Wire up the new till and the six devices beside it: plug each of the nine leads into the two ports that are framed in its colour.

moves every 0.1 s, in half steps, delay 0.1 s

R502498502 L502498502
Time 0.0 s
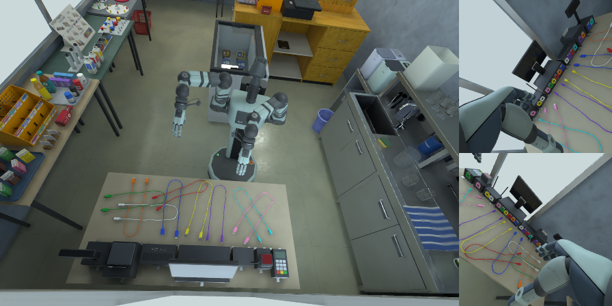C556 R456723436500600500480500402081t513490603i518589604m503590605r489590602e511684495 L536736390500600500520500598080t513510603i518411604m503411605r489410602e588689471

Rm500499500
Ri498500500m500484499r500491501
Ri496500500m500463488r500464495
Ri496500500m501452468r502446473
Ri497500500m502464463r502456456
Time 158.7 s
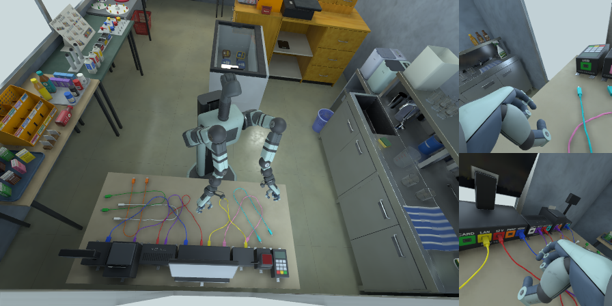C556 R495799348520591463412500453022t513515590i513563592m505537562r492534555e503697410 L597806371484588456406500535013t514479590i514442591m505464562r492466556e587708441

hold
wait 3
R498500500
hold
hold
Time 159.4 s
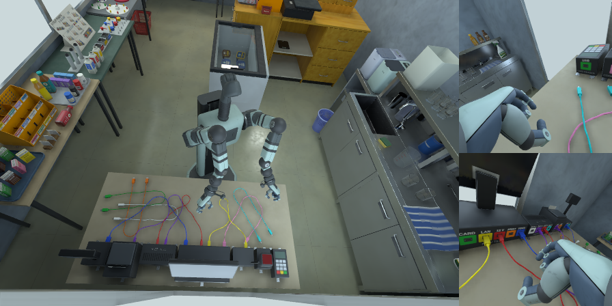C556 R495799348520591463412500453022t513515590i513563592m505537562r492534555e503697410 L597806371484588456406500535013t514479590i514442591m505464562r492466556e587708441

R498498502
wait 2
B499496495
B497489486
B494481476
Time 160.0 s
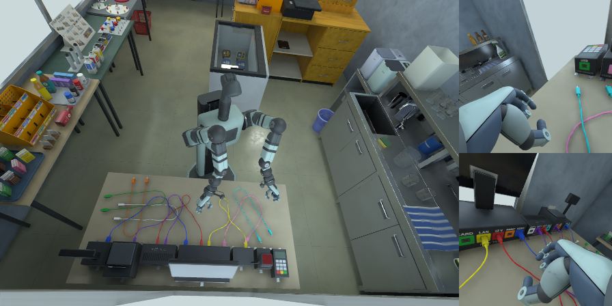C556 R491799348519591462411499455022t513515590i513563592m505537562r492534555e499697410 L594806369482588456407500537013t514479590i514442591m505464562r492466556e584708439

B491473467
B488466458
B485460449
B483455443
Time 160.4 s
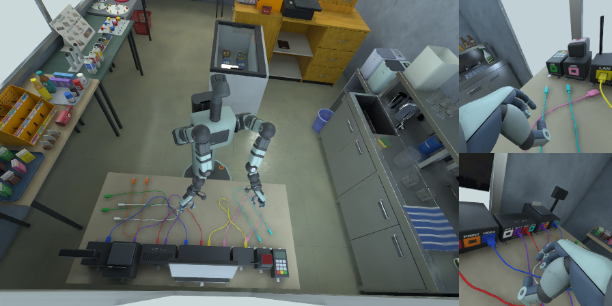C556 R458799348514591460406500466022t513515590i513563592m505537562r492534555e475697409 L562806356477588459413500549013t514479590i514442591m505464562r492466556e562708428

B482450437
B480446431
B479443427
B477440424
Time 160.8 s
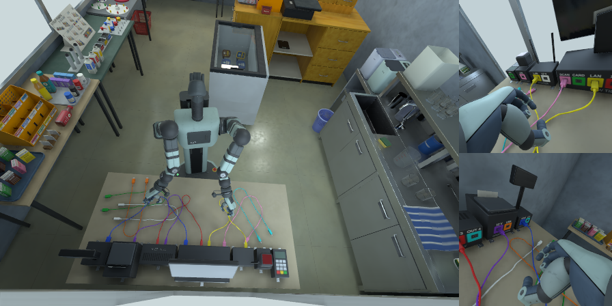C556 R405799359505591458401500487022t513515590i513563592m505537562r492534555e434697415 L509806345469588465425500566013t514479590i514442591m505464562r492466556e524708415

B476439422
B476439422
B477439422
B478441424
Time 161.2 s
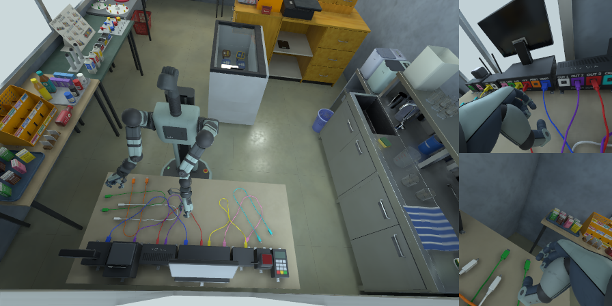C556 R355799381497591458400500508022t513515590i513563592m505537562r492534555e401696427 L454805346463588472440500580013t514479590i514442591m505464562r492466556e489708411

B478443427
B479446431
B482451437
B484456443
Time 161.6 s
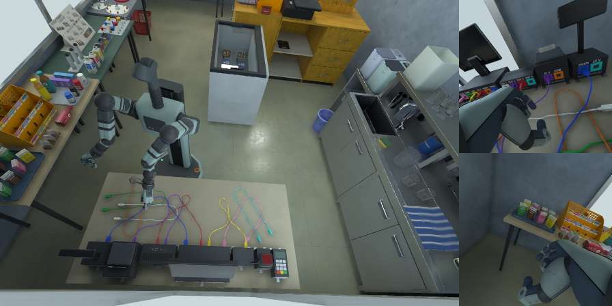C556 R305799419487591460405500532022t513515590i513563592m505537562r492534555e356697456 L392805361457589482462500592013t514479590i514442591m505464562r492466556e437708416

B487462452
B489468459
B491475468
B494482478
